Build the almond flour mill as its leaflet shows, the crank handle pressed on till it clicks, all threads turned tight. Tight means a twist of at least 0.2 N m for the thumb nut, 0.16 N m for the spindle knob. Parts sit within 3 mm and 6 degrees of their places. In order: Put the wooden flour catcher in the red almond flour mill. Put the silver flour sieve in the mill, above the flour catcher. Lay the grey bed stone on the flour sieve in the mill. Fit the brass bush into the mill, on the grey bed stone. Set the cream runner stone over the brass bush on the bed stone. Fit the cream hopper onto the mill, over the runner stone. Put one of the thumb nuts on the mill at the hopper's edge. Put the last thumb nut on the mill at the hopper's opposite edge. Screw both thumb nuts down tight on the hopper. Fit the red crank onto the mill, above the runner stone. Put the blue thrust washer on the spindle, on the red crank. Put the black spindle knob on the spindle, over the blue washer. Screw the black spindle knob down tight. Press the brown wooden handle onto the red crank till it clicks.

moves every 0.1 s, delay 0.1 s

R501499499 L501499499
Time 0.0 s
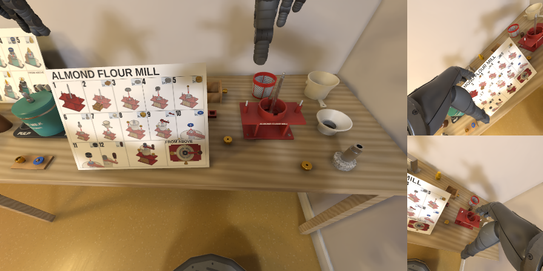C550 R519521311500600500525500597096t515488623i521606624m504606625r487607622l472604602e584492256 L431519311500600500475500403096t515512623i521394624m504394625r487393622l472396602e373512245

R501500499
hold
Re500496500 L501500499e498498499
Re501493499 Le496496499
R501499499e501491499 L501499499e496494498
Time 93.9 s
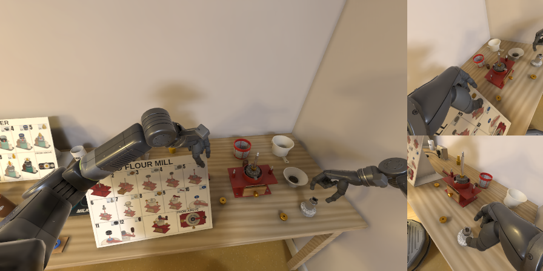C539 R612643337464591478449500586029t515516625i515578625m506544574r490540566l479539560e619584257 L499602342527595488458501409017t515476624i515431626m506457574r490460566l479461560e407591307

L464499477500506503500e461482475
L478499486
L490500494499502500500
L497500498
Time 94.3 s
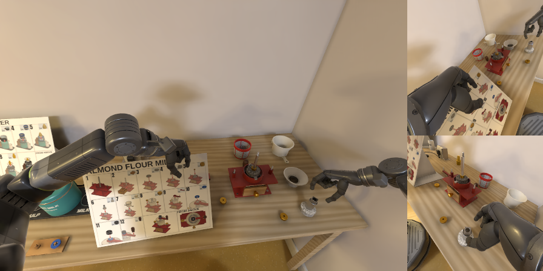C539 R612643337464591478449500586029t515516625i515578625m506544574r490540566l479539560e620584258 L484601333523597488451500413017t515476624i515431626m506457574r490460566l479461560e391584297

hold
hold
hold
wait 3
R500499499
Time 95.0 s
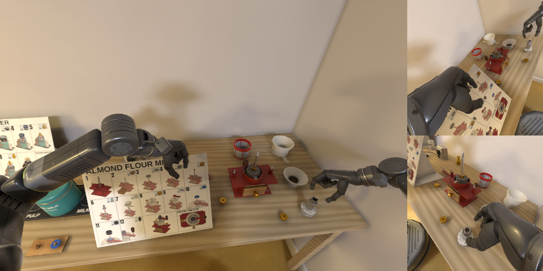C539 R612643337464591478449500586029t515516625i515578625m506544574r490540566l479539560e620584257 L483601333523596487450500413017t515476624i515431626m506457574r490460566l479461560e389584296

L500499498
R500498499
R500498499
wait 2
R497504497
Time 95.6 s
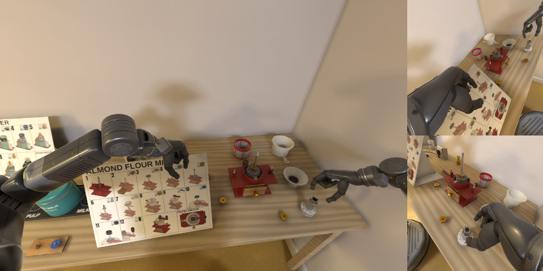C539 R612643337464591478449500586029t515516625i515578625m506544574r490540566l479539560e620584257 L483601333523596487450500413017t515476624i515431626m506457574r490460566l479461560e389584296

R494512495500501500500
R493519494
R493521495500501500500
R495520496501501500500
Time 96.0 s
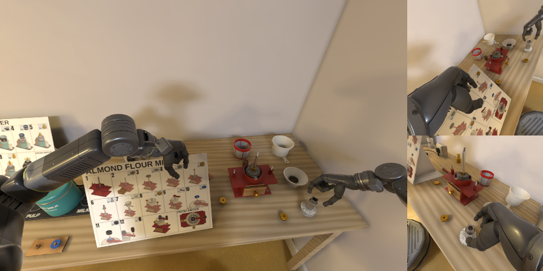C539 R611648336464591479450500586029t515516625i515578625m506544574r490540566l479539560e619586256 L483601333523596487450500413017t515476624i515431626m506457574r490460566l479461560e389584296

R497517498
R499511498
hold
R500500499
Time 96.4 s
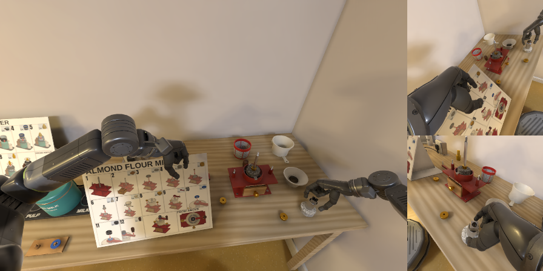C539 R609655335463591479450500587029t515516625i515578625m506544574r490540566l479539560e618590256 L483601333523596487450500413017t515476624i515431626m506457574r490460566l479461560e389584296

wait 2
Rt500505500i500497500
Rt500507500i500496500
Ri500496500
Rt500505500i500496500
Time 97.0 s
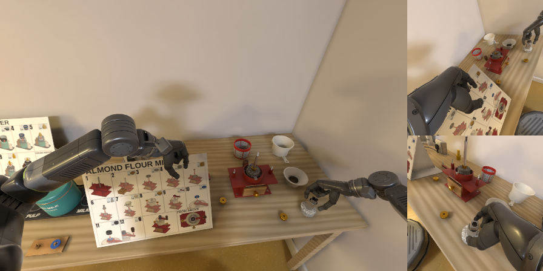C539 R609655335463591480450500587024t515520625i515575625m506544574r490540566l479539560e617590256 L483601333523596487450500413017t515476624i515431626m506457574r490460566l479461560e389584296

Rt500504500i500496500
Rt500504500i500496500
Rt500505500i500496500
Rt500505500i500496500
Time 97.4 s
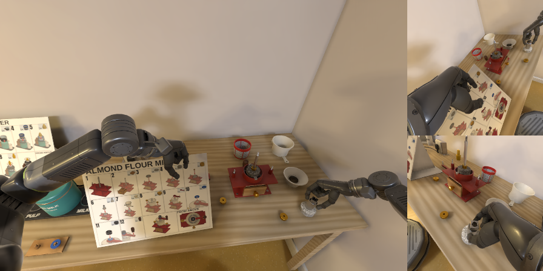C539 R609655335463591480450500587016t515526625i515571625m506543574r490540566l479539560e617590256 L483601333523596487450500413017t515476624i515431626m506457574r490460566l479461560e389584296

Rt500505500i500496500
Rt500505498i500496499
Rt501513496i501487497m500500497r500500497l500500498
Rt502521492i502480493l501500497
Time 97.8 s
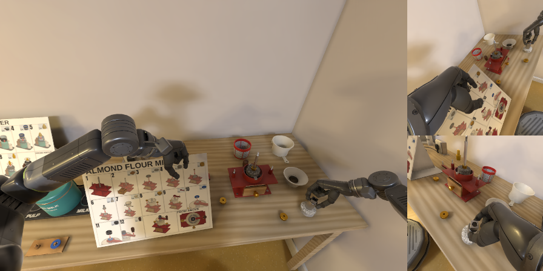C539 R610655335463591480450500587012t515529624i515568625m506543574r490540566l479539560e618590256 L483601333523596487450500413017t515476624i515431626m506457574r490460566l479461560e389584296

Rt502521493i503479493m500500497r500500497
Rt502522493i503478493m500500497r500500497l501501497
Rm500500497r500500497
Rt502522492m500500497r500500497l500500498
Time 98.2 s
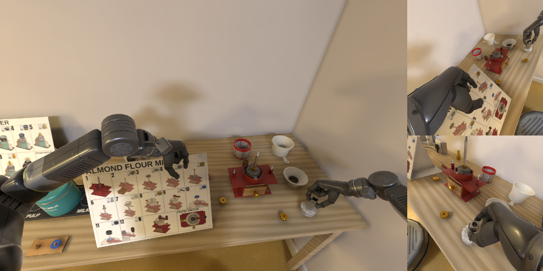C539 R609655335463591480450500587010t515530624i515567625m506544570r490540562l479540556e617590256 L483601333523596487450500413017t515476624i515431626m506457574r490460566l479461560e389584296

Rm500500497r500500497l500500498
hold
Ri504479493m500500497r500501498l500501498
hold
hold
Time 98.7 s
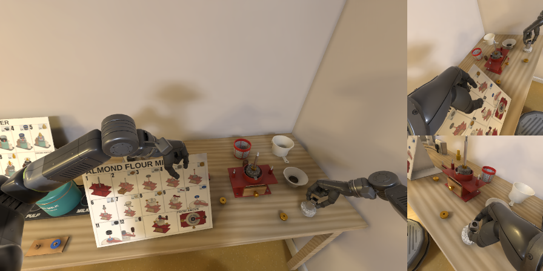C539 R609655335463591480450500587010t515530624i515567625m506544565r491541558l479540553e617590256 L483601333523596487450500413017t515476624i515431626m506457574r490460566l479461560e389584296

R499491500m500501498r499501498l500501499
R499482500
R497472502500501500500
R493466504500504500500r500502499l500501499e513485491
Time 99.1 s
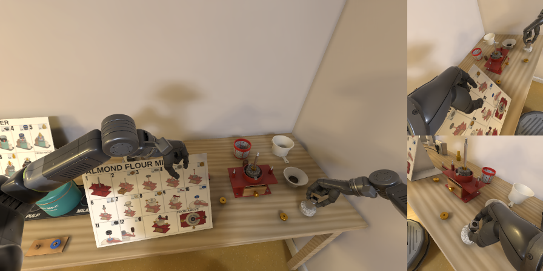C539 R609652335463591479450500587010t515530624i516567625m506545563r490542556l478541552e618589255 L483601333523596486450500413017t515476624i515431626m506457574r490460566l479461560e389584296

R480460512500509500500
R469456519500514500500
R460453524500517500500
R459452525500518500500
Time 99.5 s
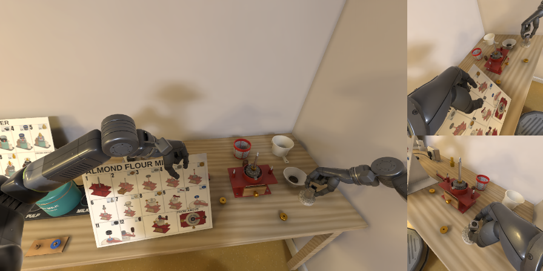C539 R602638340462591483460500592011t515530624i516567625m506545563r490543556l478542551e623583251 L483601333523596487450500413017t515476624i515431626m506457574r490460566l479461560e389584296

R458451526500518501500
R458451526500519501500
R458451526501519501500e497477518
R458451525501519500500
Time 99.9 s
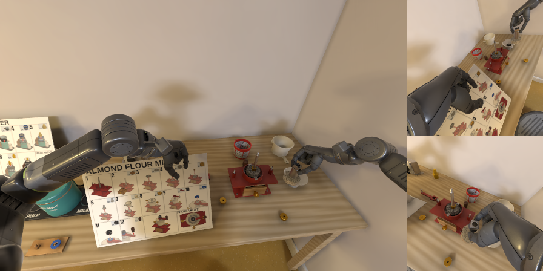C539 R586619351459591493484500599011t515530624i516567625m506545563r490543556l478542551e624576254 L483601333523596486450500413017t515476624i515431626m506457574r490460566l479461560e389584296

R461454523500518500500
R464458522500516501500
R473468516500512501500
R483478510500508500500
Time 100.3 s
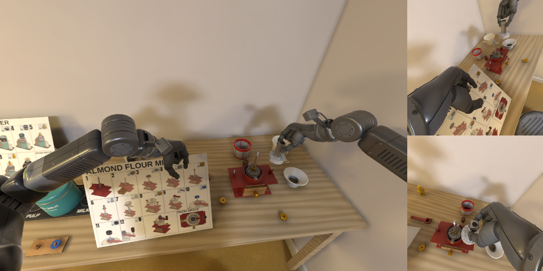C539 R570602362458591504509500600011t515530624i516567625m506545563r490543556l478542551e621568264 L483601333523596487450500413017t515476624i515431626m506457574r490460566l479461560e390584296

R493489503500504500500
R498495500
hold
hold
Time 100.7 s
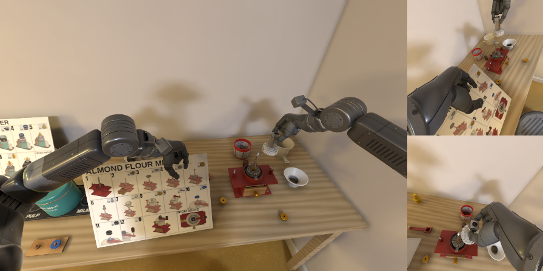C539 R566596365459591507516500599011t515530624i516567625m506545563r490543556l478542551e618565267 L483601332523596487450500413017t515476624i515431626m506457574r490460566l479461560e390584296

R500498499t503521493
hold
hold
R492499500500501499500
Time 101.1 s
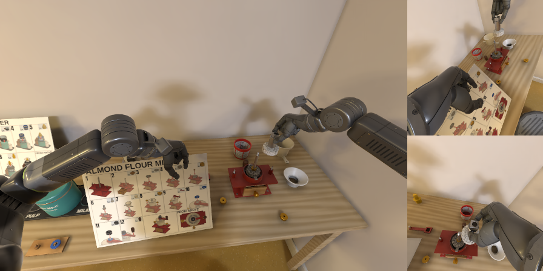C539 R566596365459591507516500599011t515530624i516567625m506545563r490543556l478542551e618565268 L483601332523596487450500413017t515476624i515431626m506457574r490460566l479461560e389584296

R484500501
R476500502499501498500
R476502502499501498500
R482505501
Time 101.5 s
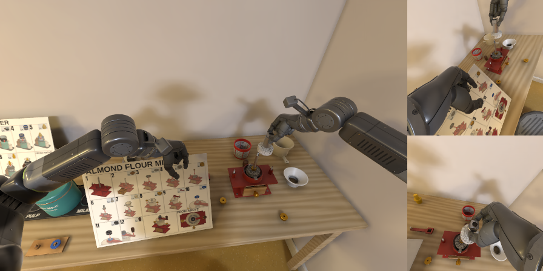C539 R560597366460591507517500599011t515530624i516567625m506545563r490543556l478542551e616566271 L483601333523596487450500413017t515476624i515431626m506457574r490460566l479461560e389584296

R492510499
R499512499e499502501
R501512498
R501509499
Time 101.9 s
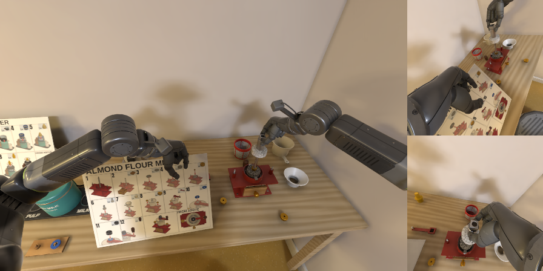C539 R555602366461592506517501598011t516530624i516567625m506545563r490543556l478542551e614567273 L483601332523596486450500413017t515476624i515431626m506457574r490460566l479461560e390584296

R501509499
R501513499
R500518499
R500525498
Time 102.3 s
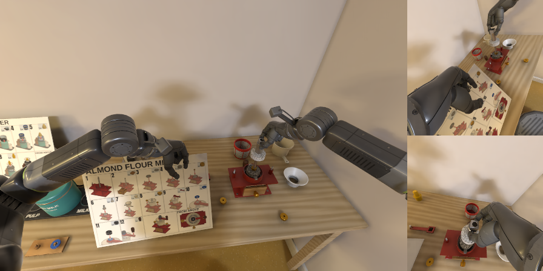C539 R556606366461592507517500598011t516530624i516567625m506545563r490543556l478542551e614569272 L483601332523596487450500413017t515476624i515431626m506457574r490460566l479461560e390584296

R500528499
R500528498
R500524499
R500518499
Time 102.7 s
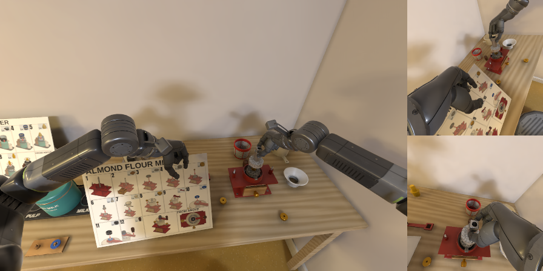C539 R556617366461592506517501598011t516530624i516567625m506545563r490543556l478542551e613574272 L483601332523596487450500413017t515476624i515431626m506457574r490460566l479461560e389584296

R500512499
R500509499
R500507499
hold
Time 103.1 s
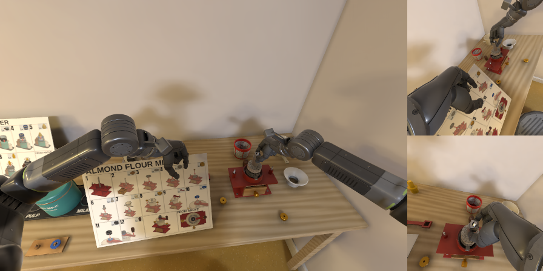C539 R556624366461592506517500598011t515530624i516567625m506545563r490543556l478542551e612578271 L483601332523596487450500413017t515476624i515431626m506457574r490460566l479461560e390584296

R500500499
hold
hold
R500499499t502511497i501489497 L497492500
Rt500499500i500499500 L493483501
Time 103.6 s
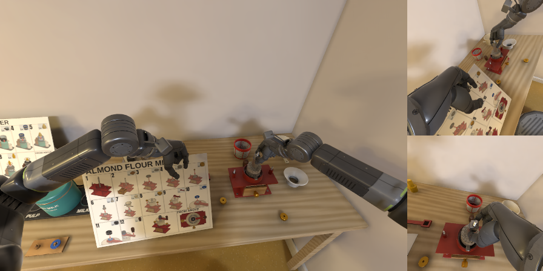C539 R556626366461592506517500598011t515530624i516567625m506545563r490543556l478542551e612578271 L483601332523596487450500413017t515476624i515431626m506457574r490460566l479461560e389584296

Ri500501500 L487470502
Rt500499500i500502500 L484462503
Rt500499500i500502500 L486465503
R501498499t500498500i500502500 L490476501
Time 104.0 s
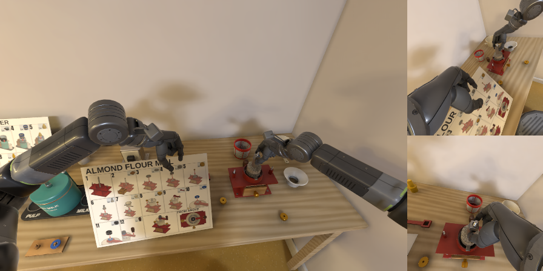C539 R556626366461592507517500598014t515528624i516569625m506545563r490543556l478542551e612578271 L479591334523596487450500413017t515476624i515431626m506457574r490460566l479461560e388579297

R502492498t500492500i500506500m500499504r500498504l500498503 L495488500
R507486498t500493500i500504500m500498507l500499503e505490499
R520481496m500499507r500498507l500499503
R533477496499504501500i499500500m500500506l501498504
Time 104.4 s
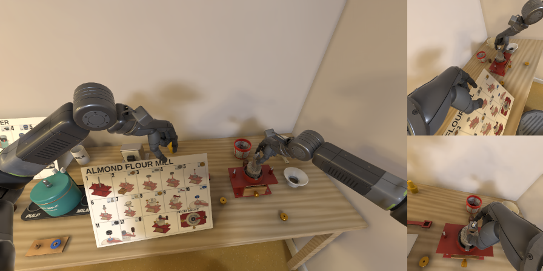C539 R556623366461592507517500598022t515521624i516574625m506543567r490541559l478541553e613577271 L476585335523596486450500413017t515476624i515431626m506457574r490460566l479461560e387576297

R542471504497517505500m500501504r500500504
R542466513495530510500r500500502l501499503
R541463521494540513500m500500502r500500502
R540463523494544514500l500500502e494482512 L500499499
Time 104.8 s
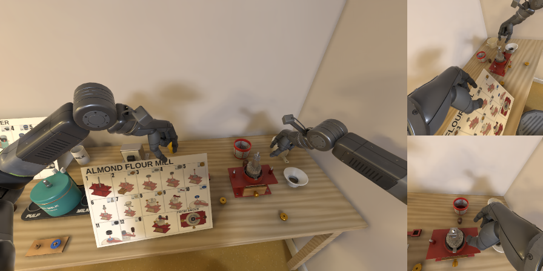C539 R571612368457589512538506593024t515520624i515574625m506544573r490541564l479539557e617572268 L476585335523596487450500413017t515476624i515431626m506457574r490460566l479461560e387576297

R539462523496545514500r500500501e491480515
R538462522498545514500e488482516
R537463521500544514500e485482518
R534466520501542514500
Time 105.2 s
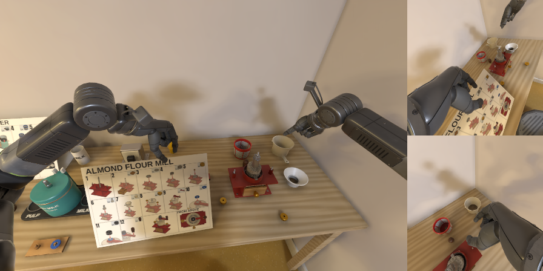C539 R587597378454581535581523553024t515520624i515574625m506543574r490541566l478539559e614565273 L476585334523596487450500413017t515476624i515431626m506457574r490460566l479461560e387576297

R527472516502534511500
R517482510502523507500
R508490504501511503500
R503495500500504501500
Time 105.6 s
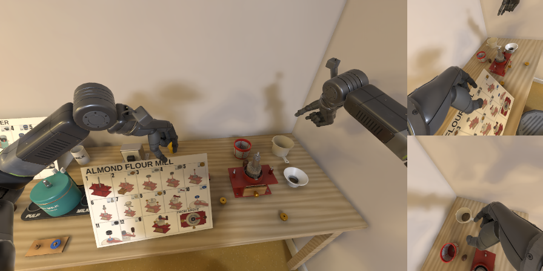C539 R599586386464574557592537512024t515520624i515574625m506543574r490541566l478539559e608559279 L476585334523596487450500413017t515476624i515431626m506457574r490460566l479461560e387576297

hold
hold
hold
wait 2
L501499499
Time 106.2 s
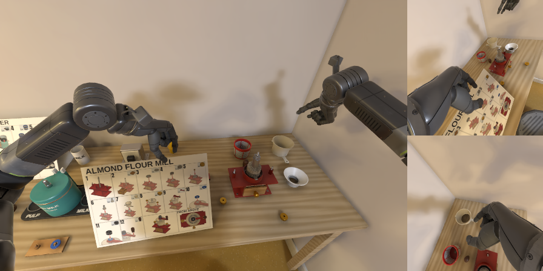C539 R599585387465574558592537508024t515520624i515574625m506543574r490541566l478539559e607558280 L476585334523596487450500413017t515476624i515431626m506457574r490460566l479461560e387576297

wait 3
Rt500499500i500501500
Rt500492501i501509502m499501509r500500504l501500502
Rt500481502i502517502m498513534r499501525l501498515
Rt500473499i504525499m497544547r496526551l499510538
Rt500477497i503519498m498557537r496552549l493542546
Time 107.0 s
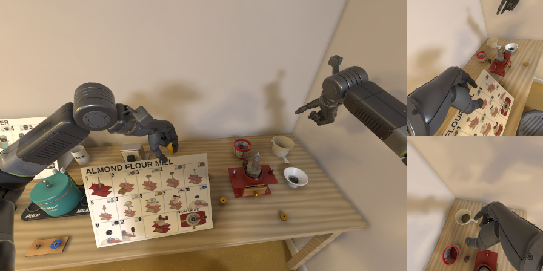C539 R599585386465574558592537508048t515506626i516588627m505549600r490539584l480536570e607558280 L476585334523596487450500413017t515476624i515431626m506457574r490460566l479461560e387576297

Ri504513497m500541515r498562526l492562527
Rm501521501r501534506l495549504
Rm500510499r501517498l499526493
Rm500507500r500508498l500510495
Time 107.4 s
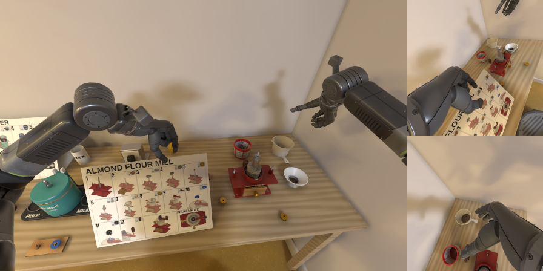C539 R599585386465574558592537508096t515488623i520603625m504599626r487599623l472594607e607558280 L476585334523596487450500413017t515476624i515431626m506457574r490460566l479461560e387576297

Rt500505501i500496500m500492500r500498499l501491504
Rt500510501i500490500m500488500r500489500l500490505
Rt500514501m500488500r500489500l500490504
Rt500513500i500494498m500489500r500489500l500490502
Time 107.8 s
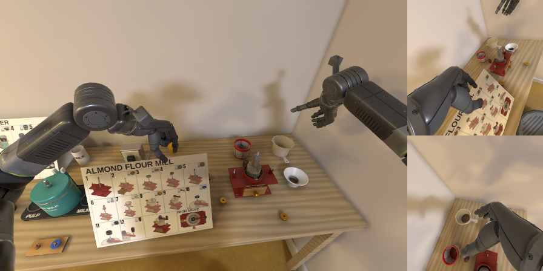C539 R599585386465574558592537508088t515493624i521597627m504597625r487599622l472594608e607558280 L476585334523596487450500413017t515476624i515431626m506457574r490460566l479461560e387576297

Rt500512500i500493499m500488500r500489500l500488500
Rt500512500i500488500m500488500r500489500
Rt500512500i500487500m500488500r500489500l500496498
Rt500511500i500488500m500488500r500488500l500494499
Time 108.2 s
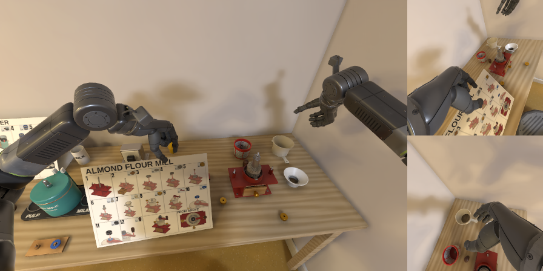C539 R599585386465574558592537508059t515510624i521585625m504582625r487584622l473578610e607558280 L476585334523596487450500413017t515476624i515431626m506457574r490460566l479461560e387576297

Rt500510500i500488500m500489500r500488500l500495500
Rt500509500i500490500m500495500r500494500l500495500
Rt500503500i500495500m500497500r500495500l500496500
Rt500503500i500498500
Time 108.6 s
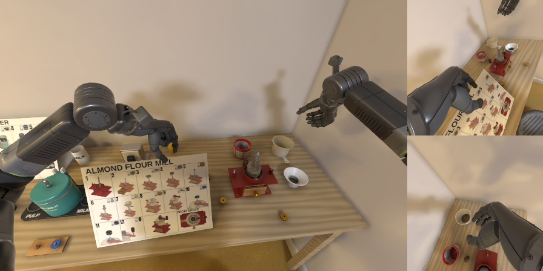C539 R599585386465574558592537508032t515523625i521570625m504569625r487570622l473573609e607558280 L476585334523596487450500413017t515476624i515431626m506457574r490460566l479461560e387576297

Rt500504499i500498500m500497500
Rt500502500i500499500m500499500
hold
hold
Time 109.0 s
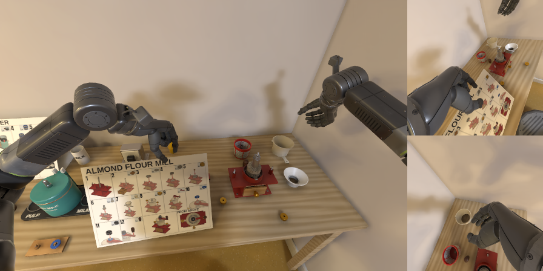C539 R599585386465574558592537508026t515526624i521567625m504567625r487568622l473570609e607558280 L476585334523596487450500413017t515476624i515431626m506457574r490460566l479461560e387576297

hold
B503499500
B512495500
B524489501
L503500502500500501500 B537482501
B547478502
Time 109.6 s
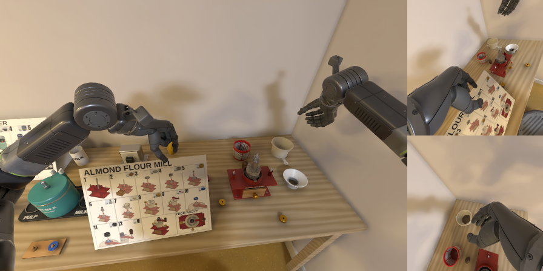C539 R600584387465573558593537508026t515526624i521567625m504567625r487568622l473570609e608559282 L477585335523596487450500413017t515476624i515431626m506457574r490460566l479461560e389576299

B553475501
B555474502
B553475501
B547478502
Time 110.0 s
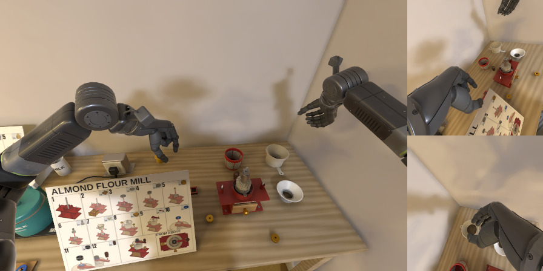C539 R599586386465574558592538508026t515526624i521567625m504567625r487568622l473570609e606558280 L476585334522597487450499413017t515476624i515431626m506457574r490460566l479461560e387576297

B539482501
B527487501
B515493500
hold
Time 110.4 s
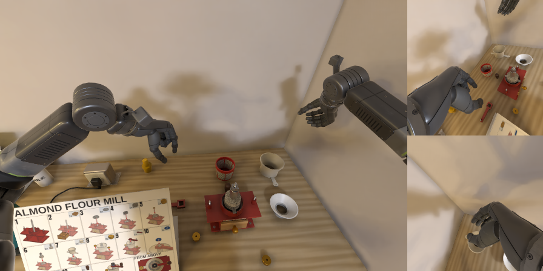C540 R599586386465574558592538508026t515526624i521567625m504567625r487568622l473570609e606558278 L476585333522597486450499413017t515476624i515431626m506457574r490460566l479461560e386576295

hold
hold
hold
hold
